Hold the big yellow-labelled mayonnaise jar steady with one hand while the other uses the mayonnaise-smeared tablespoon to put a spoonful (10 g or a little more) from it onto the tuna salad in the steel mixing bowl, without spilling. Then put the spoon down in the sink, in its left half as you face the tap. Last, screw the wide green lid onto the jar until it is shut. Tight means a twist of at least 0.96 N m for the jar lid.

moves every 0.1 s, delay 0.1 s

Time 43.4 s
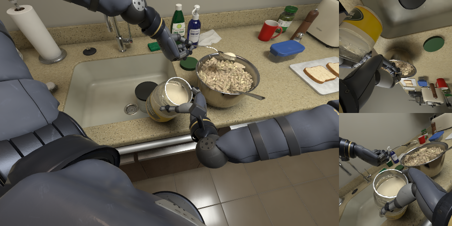C554 R506593331431539561564492577096t522485622i521601625m505603625r487601623l473592608e591539277 L518573374586519547499408540000t517461624i527450625m506449625r490457556l478458551e418503324

hold
hold
hold
Lt501463479i492515492m498518489
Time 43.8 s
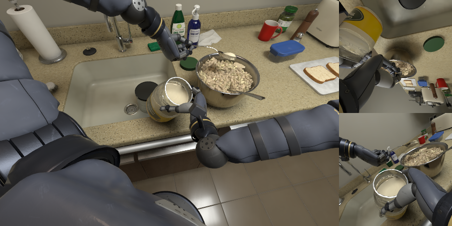C554 R506593331431539561564492577096t522485622i521601625m505603625r487601623l473592608e590539277 L518573374586519547499408540000t517461624i527450625m506449625r490457556l478458551e418503324

hold
hold
hold
hold
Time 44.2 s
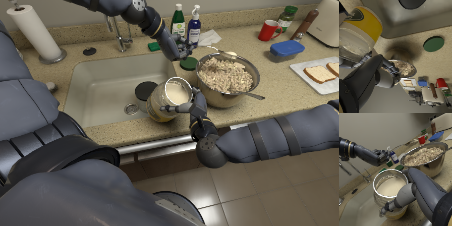C554 R506593331431539561564492577096t522485622i521601625m505603625r487601623l473592608e590539277 L518573374586519547499408540000t516461624i524449625m506449625r490457556l478458551e418503324

hold
hold
hold
hold
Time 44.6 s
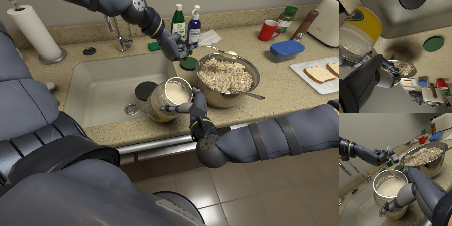C554 R506593331431539561564492577096t522485622i521601625m505603625r487601623l473592608e590539277 L518573374586519547499408540000t516461624i523449625m506449625r490457556l478458551e418503324

hold
hold
hold
hold
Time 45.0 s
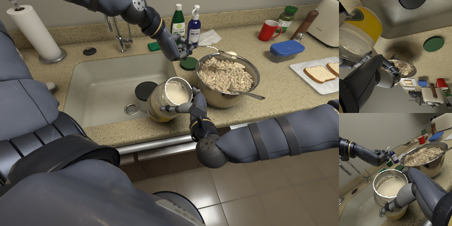C554 R506593331431539561564492577096t522485622i521601625m505603625r487601623l473592608e590539277 L518573374586519547499408540000t516461624i523449625m506449625r490457556l478458551e418503324

hold
hold
hold
hold
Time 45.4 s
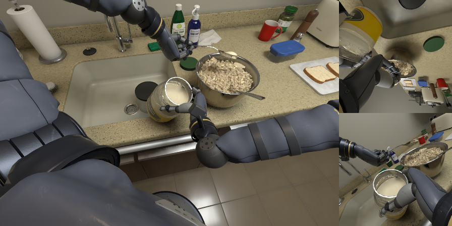C554 R506593331431539561564492577096t522485622i521601625m505603625r487601623l473592608e590539277 L518573374586519547499408540000t516461624i523449625m506449625r490457556l478458551e418503324

hold
Lt501463479i496516492
hold
hold
